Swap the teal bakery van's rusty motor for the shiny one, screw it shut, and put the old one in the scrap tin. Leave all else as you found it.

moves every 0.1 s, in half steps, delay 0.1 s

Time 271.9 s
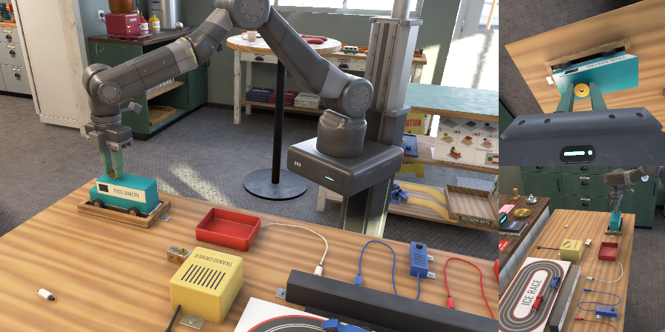C525 R417612472500600500587500451025e497512497

hold
R502500500500496500494
R502500500500462500500
R502502500502418500500
R502502500502394500500
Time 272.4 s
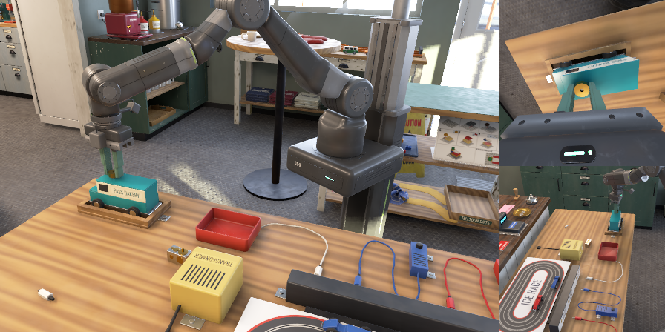C525 R417612472500600500593500462025e497512497

R502504500500390500500
R502502500500390500500
R502502500500390500500
R502502500500388500500
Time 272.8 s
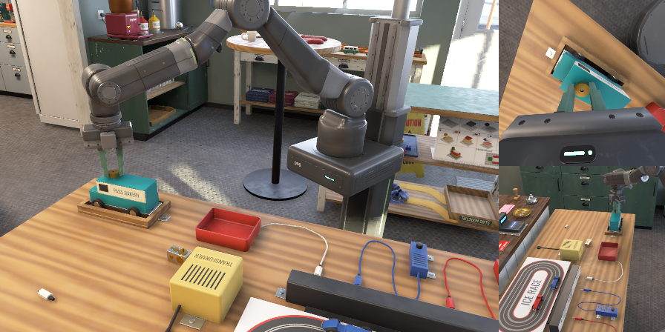C525 R417612472500600500591500542025e497513497

R502502500500388500500
R502502500500390500500
R502502500500390500500
R502502500500388500500
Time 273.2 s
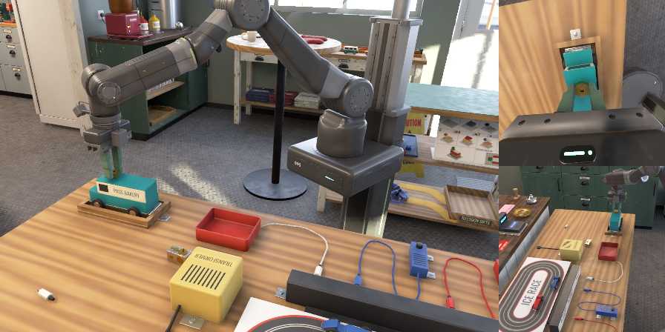C525 R417612472500600500529500596025e497513497

R502502500500388500500
R502502500500390500500
R502502500500390500500
R502502500500388500500
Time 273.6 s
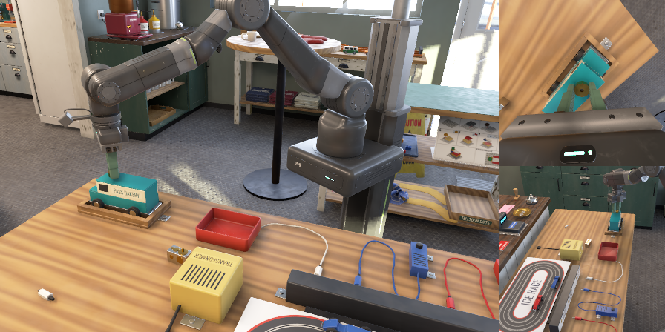C525 R417612471500600500448500585025e497513497

R502502500500388500500
R502502500500390500500
R502502500500390500500
R502502500500388500500
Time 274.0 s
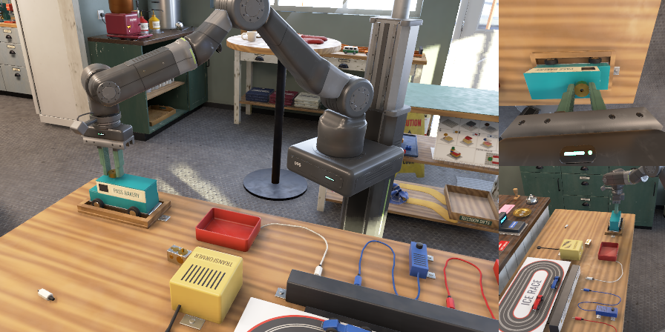C525 R417612471500600500402500517025e497513497

R502502500500388500500
R502502500500390500500
R502502500500390500500
R502502500500388500500
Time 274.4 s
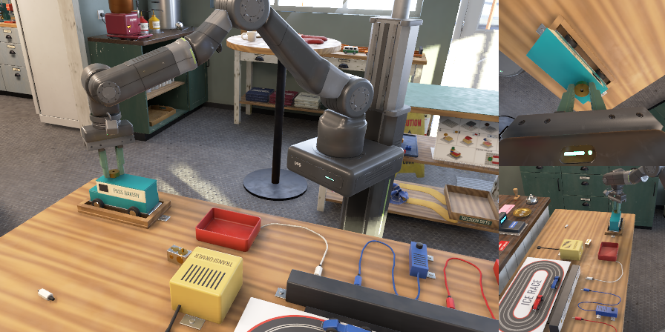C525 R417612471500600500422500438025e497513497

R502502500500388500500
R502502500500390500500
R502502500500392500500
R502502500500426500500
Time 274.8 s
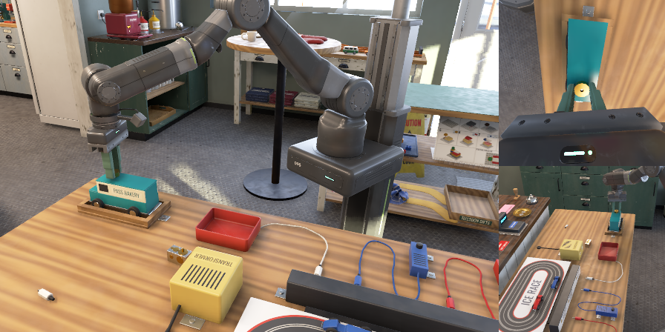C525 R417612471500600500495500400025e497513497

R502502500500472500500
hold
hold
R502498500
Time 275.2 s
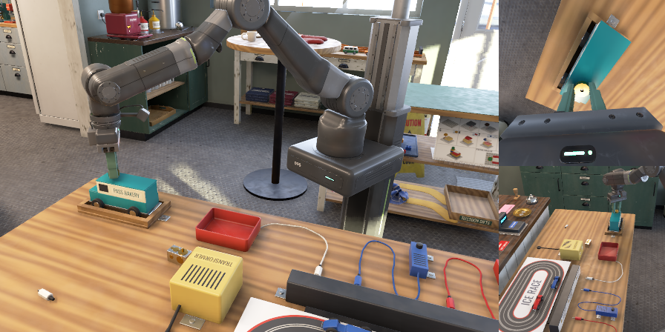C525 R417612471500600500527500404025e497513497

hold
hold
hold
R502498500500500500511
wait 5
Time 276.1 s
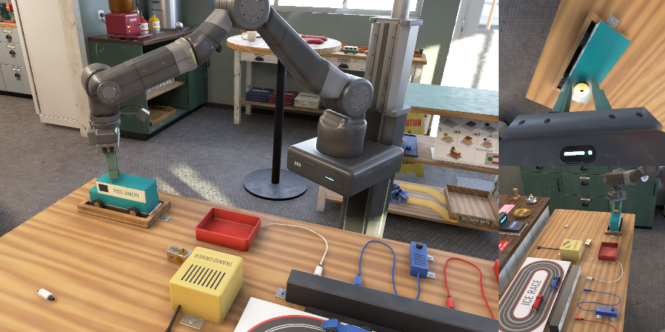C525 R417612471500600500527500404036e497513497

R502500500500510500500
R502500500500552500500
R502500500500592500500
R502500500500606500500
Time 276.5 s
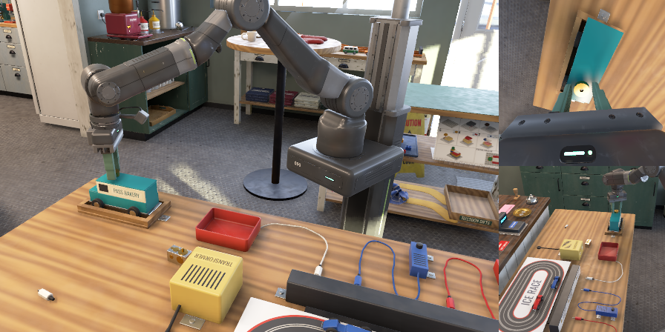C525 R417612471500600500500500400036e497513497

R502498500500610500500
R502498500500612500500
R502498500500610500500
R502498500500610500500
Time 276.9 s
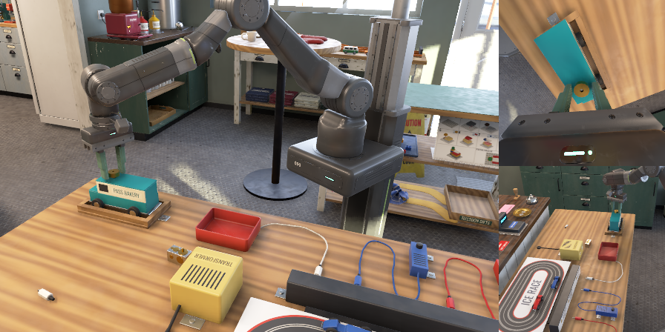C525 R417612471501600500426500433036e497513497

R502498500500610500500
R504498502500610500500
R504498502500610500500
R502498500500610500500
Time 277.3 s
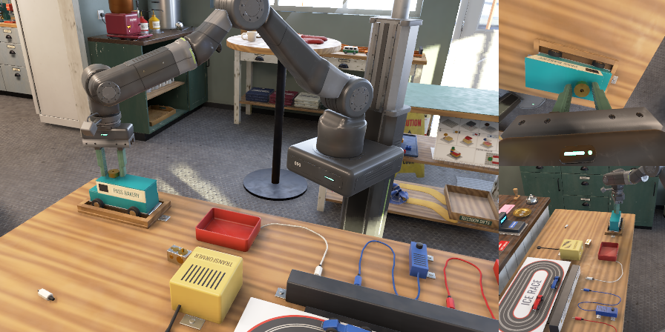C525 R417612472500600499401500511036e497513497

R502498498500610500500
R502498500500612500500
R502498500500612500500
R502498500500610500500
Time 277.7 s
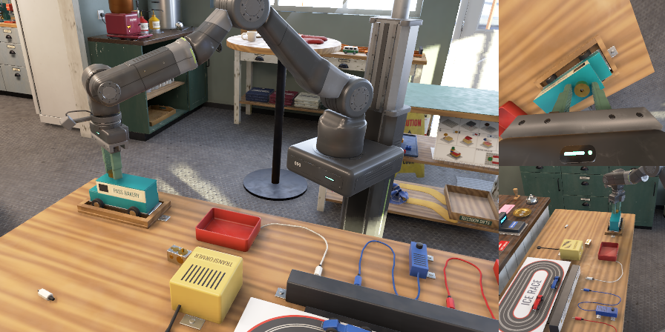C525 R417612471500600500442500582036e497512497

R502498500500610500500
R502498500500610500500
R502498500500610500500
R502498500500610500500
